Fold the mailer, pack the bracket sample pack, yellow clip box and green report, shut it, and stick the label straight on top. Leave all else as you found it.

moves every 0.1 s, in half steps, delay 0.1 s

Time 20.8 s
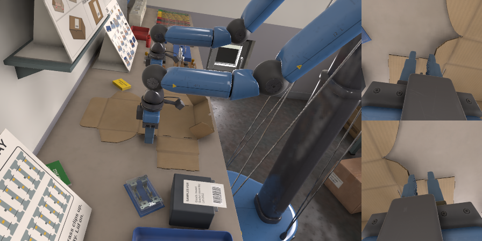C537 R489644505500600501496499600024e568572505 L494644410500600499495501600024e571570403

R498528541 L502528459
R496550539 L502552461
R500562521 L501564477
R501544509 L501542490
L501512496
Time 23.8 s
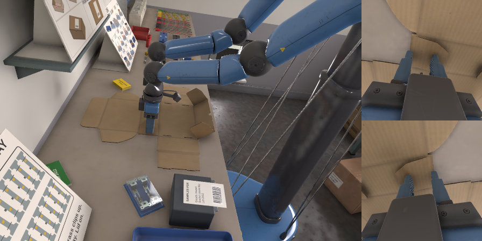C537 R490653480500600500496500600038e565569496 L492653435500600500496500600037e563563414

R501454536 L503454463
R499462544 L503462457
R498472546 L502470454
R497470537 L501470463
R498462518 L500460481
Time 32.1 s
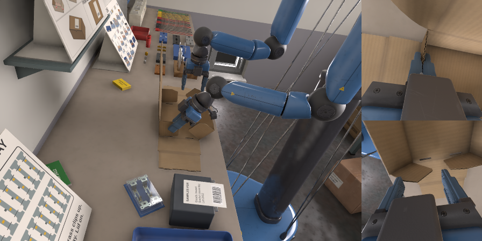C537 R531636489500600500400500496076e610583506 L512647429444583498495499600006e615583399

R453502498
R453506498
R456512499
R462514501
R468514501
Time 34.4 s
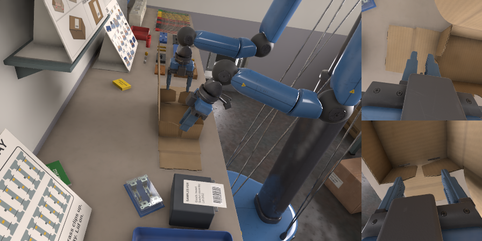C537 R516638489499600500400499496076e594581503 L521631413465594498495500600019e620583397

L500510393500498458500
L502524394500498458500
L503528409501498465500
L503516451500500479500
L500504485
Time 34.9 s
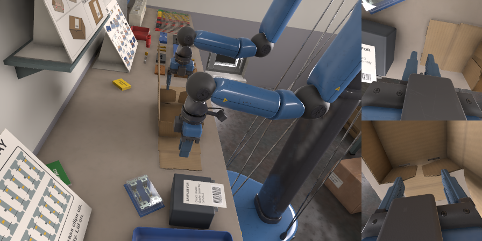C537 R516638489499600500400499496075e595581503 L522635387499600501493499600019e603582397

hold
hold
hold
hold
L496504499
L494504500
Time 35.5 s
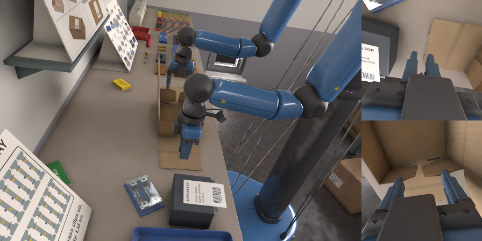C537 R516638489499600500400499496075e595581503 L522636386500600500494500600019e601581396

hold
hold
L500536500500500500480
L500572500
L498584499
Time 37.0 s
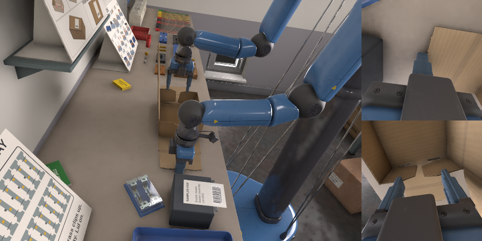C537 R516638489499600500400499496075e595581503 L522656388500600500494500600000e599581396

L497470510
L498464514
L496462520500500500500
L496462526
L496462532
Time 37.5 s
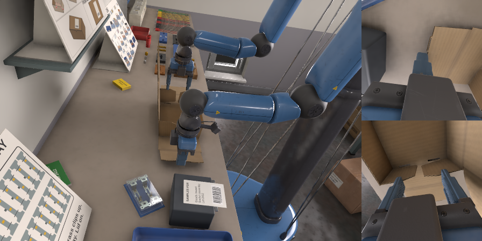C537 R516638489499600500400499496075e594581503 L521648390500600499493501600000e600581397

L496464539
L495470542
L496476547
L495482549
L495502544
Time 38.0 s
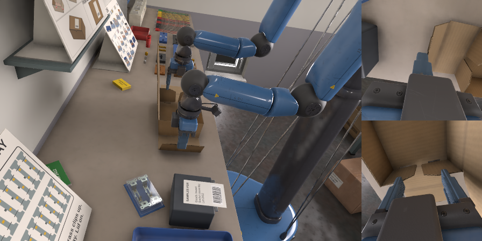C537 R516638489499600500400499496075e594581503 L521639400500600499494501600000e600581399

L496514539
L496500534
L494470532
L493456548
L494462565
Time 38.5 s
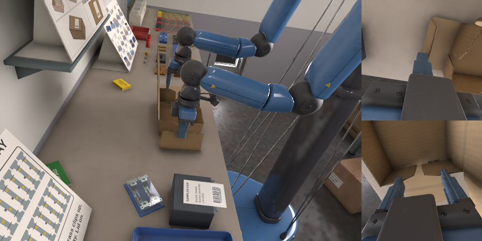C537 R516638489500600500400500496075e594581503 L520636410500600499494501600000e599581401

L494474574
L495484572
L495494544
L497498516
hold
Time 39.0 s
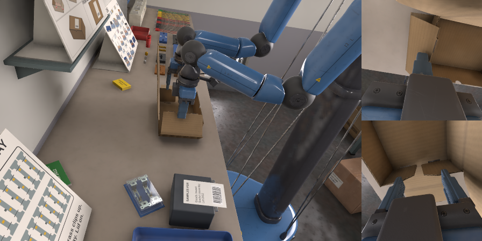C537 R516638489500600499400499496075e594581503 L519629427500600499494501600000e595580405

hold
L498502499500500500540
L497502501500500500540
L497502501500500500540
L497502501500500500540
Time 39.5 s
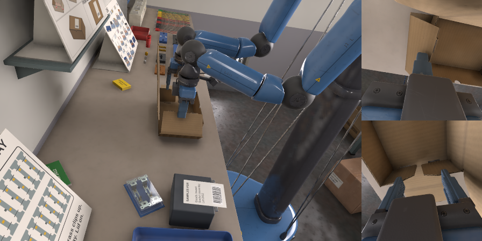C537 R516638489499600500400499496075e594581503 L519629427500600499494501600000e595580405

L498500499500500500540
L497500501500500500540
L497502501500500500540
L497502501500500500532
hold
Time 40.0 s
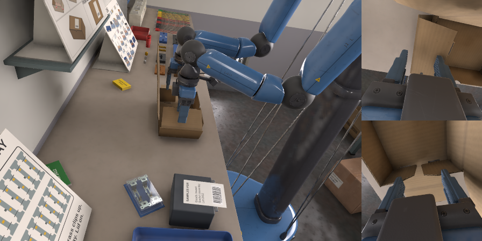C537 R516638489499600500400499496075e594581503 L519629427500600499494501600062e595580405

hold
L499504504
L498520514
L497538524501500503500
L497548524499500516500
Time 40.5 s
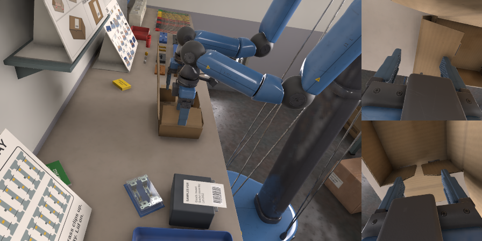C537 R516638489499600500400499496075e594581503 L519631428500600500494500600079e595580405

L497550518498500533500
L498550506498500539500
L498550493496500541500
L499550483494500538500
L497544484496500534500
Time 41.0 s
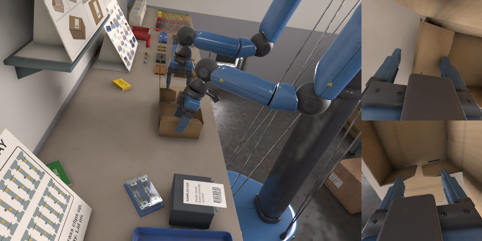C537 R516638489500600499400500496075e594581503 L518643432471596499493499600079e608582402

L497534489496500528500
L497526495498500520500
L498514499499500510500
hold
hold
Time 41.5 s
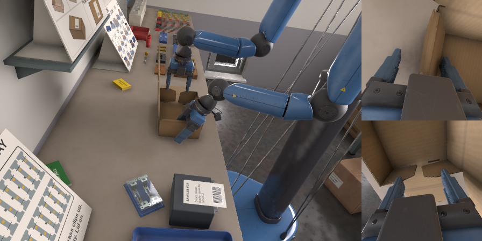C537 R516638489500600500400500496075e594581503 L518652430450587497493500600079e617583398

hold
L499502497500500500460
L499502497500500500460
L500500500498500499460
hold
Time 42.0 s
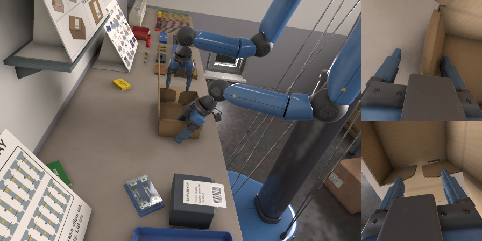C537 R516638489500600500400500496075e594581503 L518652430450587497493500600080e617583398

hold
L498502499500500500460
L498500499500500500460
L498500499500500500460
hold
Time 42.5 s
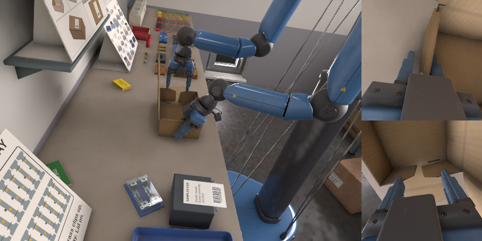C537 R516638489500600500400500496075e594581503 L518652430450587496493500600023e617583398

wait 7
L501500498
hold
hold
hold
L500510500500500500509
L500522500
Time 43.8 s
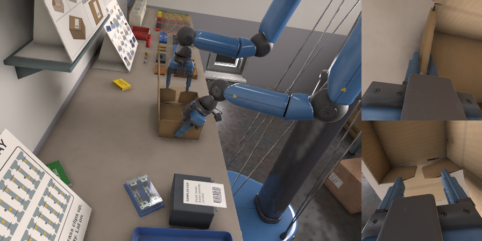C537 R515638489500600500400500496075e594581503 L518652430450586497494500600013e617583398

L501530498
L501538498
L501542498
L499540497
L497538497497500501506
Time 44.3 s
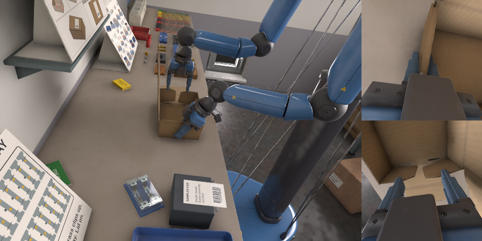C537 R516638489500600500400500496075e594581503 L518653430451587497494500600015e616583399

L497534497
L495520496
L495508496
L495504496
hold
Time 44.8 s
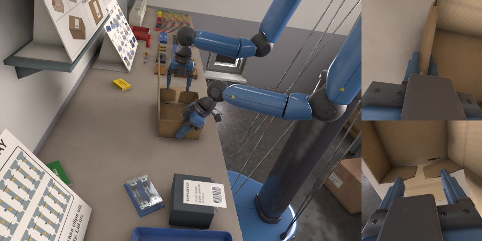C537 R516638489500600500400500496075e594581503 L518654430453588497494500600014e616583399

hold
hold
hold
R500484519500518500460
R498460539500538500460
R494464553500554500460 L496508499
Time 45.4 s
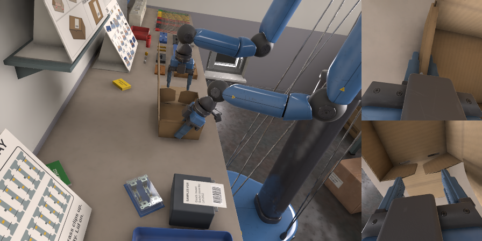C537 R516635492500600500400500506076e595581503 L518653430452588497494500600014e616583399

R493488563500566500500
R494502567501570498500
R494508567503570499460
R492508567502570501460
R492510567500572500464
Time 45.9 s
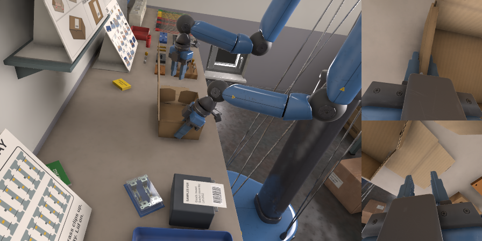C537 R514633509500600500424500565036e594581506 L518653430452588497494500600014e616583398

R494510567500572500500
R493508569502570501500
R492508567503570499500
R493508563501566498500
R496506539500540500500
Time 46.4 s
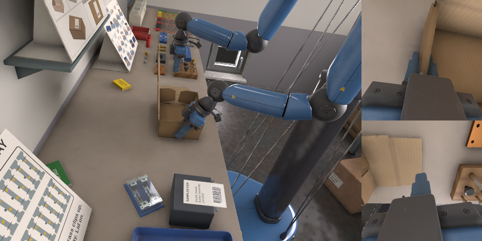C537 R513635528500600500482500598000e591580510 L518653430452588497494500600014e616583398

hold
hold
hold
hold
hold
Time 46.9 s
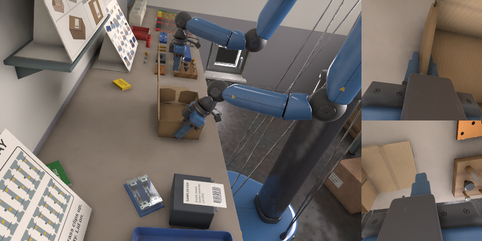C537 R512636532500600500494500600000e589580512 L518653430452588497494500600014e616583399

R496502499
hold
hold
hold
R496538499
R494574498
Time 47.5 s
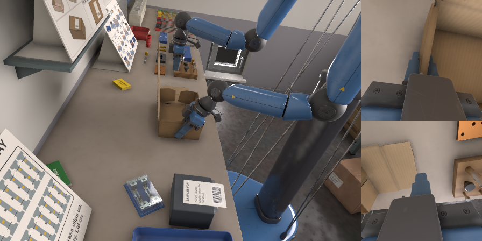C537 R512637531500600500493500600000e589580512 L518653430452588497494500600014e616583399

R496584499500498500500
R496580499
R498558499
R498532499
R500514494
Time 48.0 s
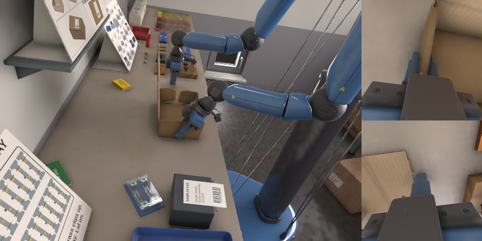C537 R511656531500600500493500600000e587579512 L518653430452588497494500600014e616583398

R500504487
R500502487
R499502489
R498496493
R499488496
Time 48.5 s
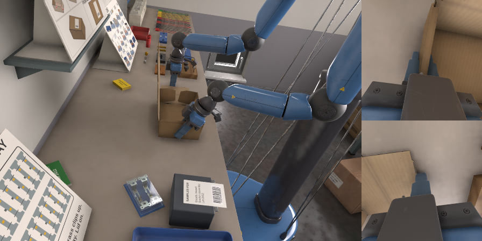C537 R511657529500600500493500600000e587579512 L518653430452588497494500600014e616583399

R499476496
R499468491
R500466487
R502464482
R501462475
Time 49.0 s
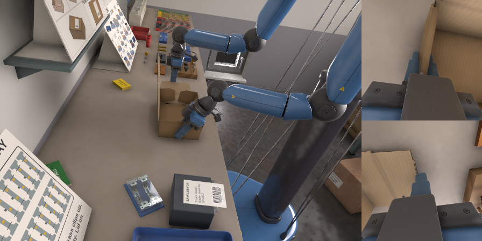C537 R511649528499600500493500600000e589580511 L518653430452588497494500600014e616583399

R501462469
R502466461
R503470457
R504476453
R502486453
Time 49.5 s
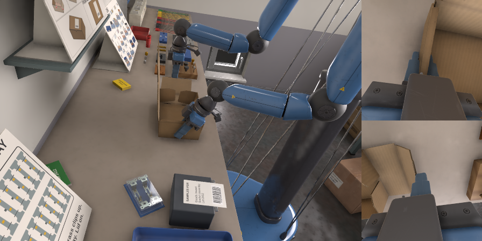C537 R512639519499600500493499600000e591580509 L518653430452588497494500600014e616583399

R503504457
R502516461
R502500465
R500468466
R502458454
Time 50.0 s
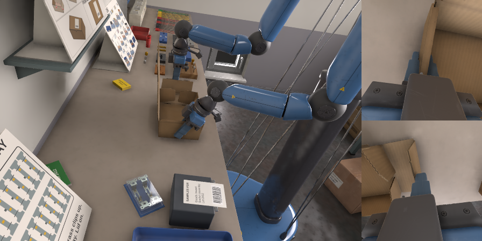C537 R513637508500600500493500600000e593581506 L518653430452588497494500600014e616583399

R503462436
R504474426
R504486428
R501494456
hold
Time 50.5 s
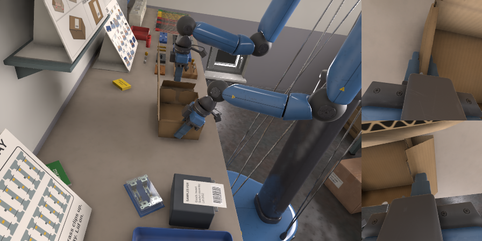C537 R514629491500600500493500600000e593581503 L518653430452588497494500600014e616583399

hold
hold
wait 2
R498502499500500500540
R498502499500500500540
R498502499500500500540
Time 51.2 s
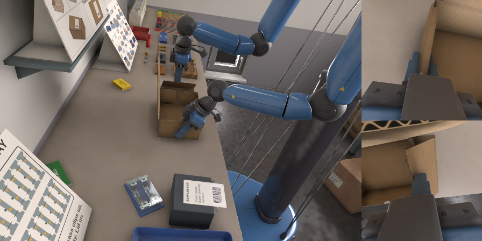C537 R514629491500600500493500600000e593581503 L518653430452588497494500600014e616583399

R498502499500500500540
R499500497500500500540
R499500497500500500540
R500502500501500498534
hold
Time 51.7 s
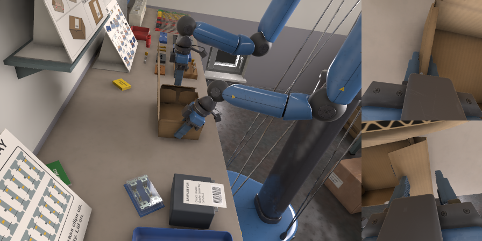C537 R514629490499600500493500600060e593581503 L518653430452588497494500600014e616583399

hold
R498500499
R499510491
R500530479
R499544475499500510500
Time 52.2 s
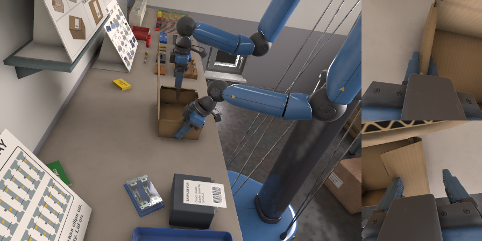C537 R514630490500600500493500600080e592581503 L518653430452588497494500600014e616583399

R499550477498500527500
R500550487497500537500
R498548499498498539500
R497546510498498539500
R496544513499500537500
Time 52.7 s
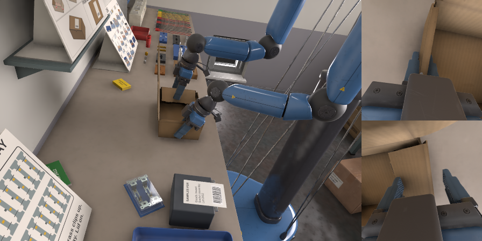C537 R514643485476597498493500600080e606583505 L518653430452588497494500600014e616583399

R496536511498500533500
R496530507498500527500
R497520503499500516500
hold
R497502501
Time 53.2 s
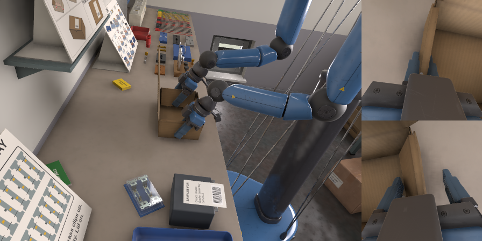C537 R514652487451587496493501600080e618582508 L518653430452588497494500600013e616583399

R497502501502500501500
hold
hold
R499500502500500500460
R499500502500500500460
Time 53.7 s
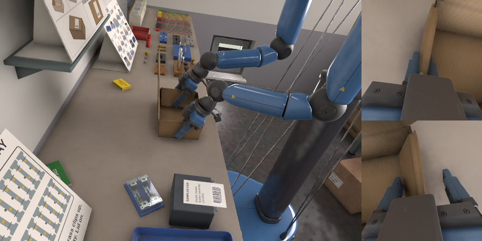C537 R513652487450587496493500600080e618582508 L518653430452588497494500600013e616583399

R497500501500500500460
R497500501500500500460 L498508499501498504500
R497500501500500500460
R500500500500500500460
R500500500500500500460
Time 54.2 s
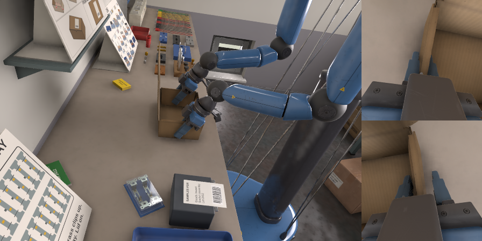C537 R513652487450586496493501600041e618582508 L518653430452587497494500600013e616583398

hold
hold
hold
hold
hold
hold
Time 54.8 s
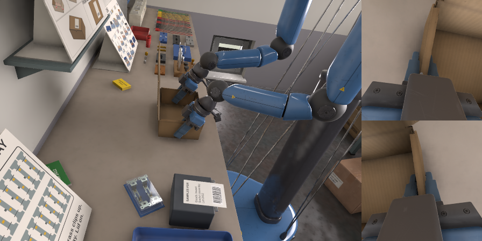C537 R513652487450586496493501600014e618582508 L518653430452587497494500600013e616583399

hold
hold
hold
R500512500500498500509
R500522500
R500532500
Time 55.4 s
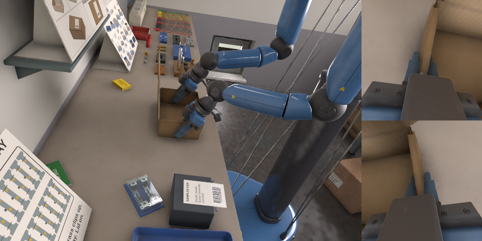C537 R513652487450586497494500600013e618582508 L518653430452587497494500600013e616583399

R500540500
R497540501501498498506
R497538501499498502500
R496538501 L497512497
R496534501 L497514497
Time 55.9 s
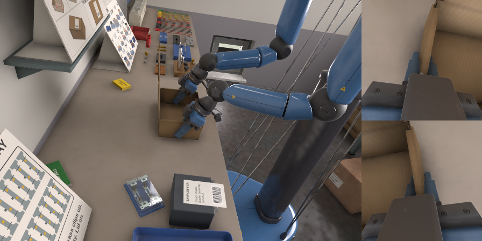C537 R514654487452587497493500600014e617582507 L518653430451587497493500600013e616583399

R496522501 L497522497
R496508501 L497530497
R496506501 L497534497
L497536495
L497536495
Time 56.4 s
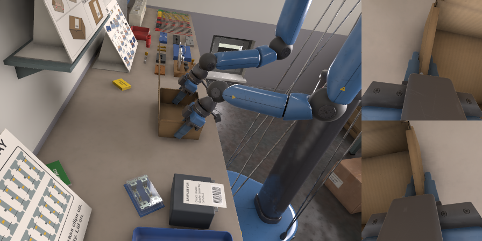C537 R514653487452588497493500600014e617582507 L518654430452587497493500600014e616583399

L497532495
L495520494
L495508494
L495504496
hold
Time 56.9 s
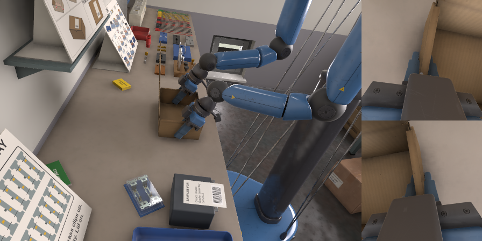C537 R514653487452587497493500600014e617583507 L518654430452588497493500600014e616583399

L497506497
hold
R496508501499498504516 L497506497499500504540
L497506497499500504540
L497506497499500504540
L497506497499500504540
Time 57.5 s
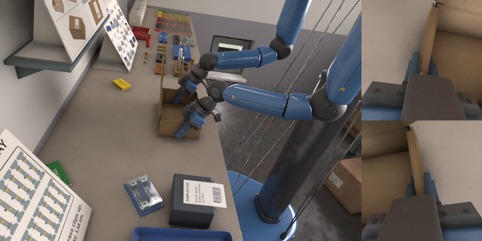C537 R514653487451587497493500600014e617582508 L518653430452587497493500600019e616583399

L499508497499500504540
L499508497499500502540
L499510497499502502540
hold
hold
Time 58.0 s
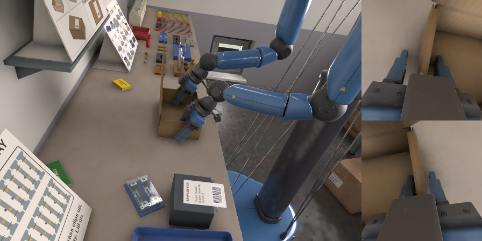C537 R514653487451587496493500600030e618582508 L518653430451587496493500600057e616583398

hold
hold
hold
R500504500 L501502498
R512470502 L513468500
